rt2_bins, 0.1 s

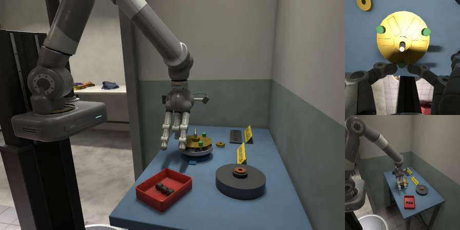R 489 166 79, -1 4 -100, 15 -99 -4, 22, tips 0 -24 158, 30 116 163, 0 21 160, -30 118 163. Base. Camera 781 -529 361, -41 87 -26, 91 41 -4

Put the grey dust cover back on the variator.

0 130 127 135 128 128 133 217 128 128 128 128 128 128 128 128 128 128 128 128 128 128 128
